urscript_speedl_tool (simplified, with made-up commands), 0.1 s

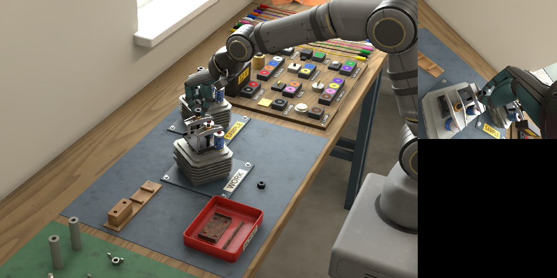R -12 727 1217, 0 100 -1, -84 0 54, 5, tips 13 27 104, 13 51 106, 5 38 52. Base. Camera 887, 1 55 83, 100 -2 0

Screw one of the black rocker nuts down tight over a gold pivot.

speedl(in_tool([-0.009, 0.007, 0.000, 0.00, -0.07, 1.79]), a=5)
rq_move(255)
set_thumb([0.000, 0.000, 0.000])
set_index([0.000, 0.000, 0.000])
set_middle([0.000, 0.000, 0.000])
set_base([0.000, 0.000, 0.00])
